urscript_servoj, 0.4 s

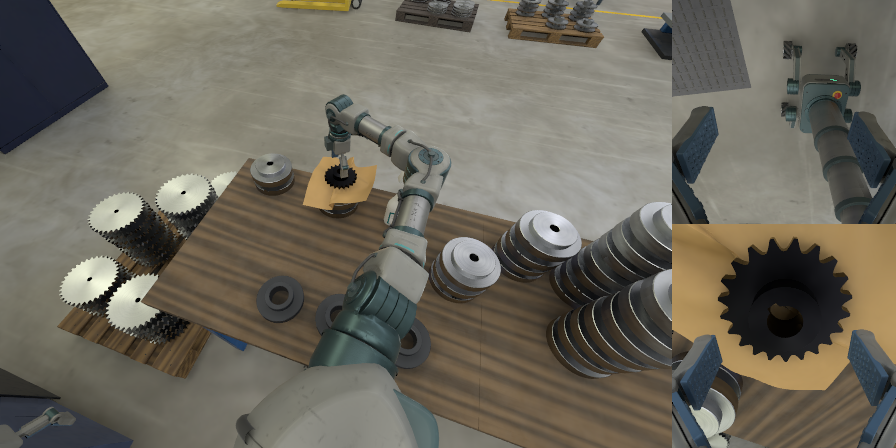R joints 29 93 -30 73 -88 89 -63, 339 -709 194, 0 -1 -100, -70 71 0, 94. L joints 127 42 -131 107 112 -70 50, 466 228 228, 0 0 -100, 0 -100 0, 96. Torso joints 474. Base. Head -63 55. Camera 21 -69 866, 26 -51 -82, -89 -46 0
servoj([0.5018, 1.6183, -0.5155, 1.2766, -1.5346, 1.5608, -1.0953]) # right
rq_move(6) # right
servoj([2.2116, 0.7383, -2.2897, 1.8612, 1.9607, -1.2148, 0.8813]) # left
rq_move(0) # left
set_torso([0.474])
set_base([0.000, 0.000, 0.0000])
set_head([-1.0925, 0.9610])

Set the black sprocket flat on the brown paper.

servoj([0.5789, 1.7215, -0.5154, 1.4845, -1.4516, 1.6479, -0.9382]) # right
servoj([2.2140, 0.7408, -2.2896, 1.8619, 1.9616, -1.2165, 0.8796]) # left
set_torso([0.473])
set_base([0.000, 0.000, 0.0001])
set_head([-1.0906, 0.9601])
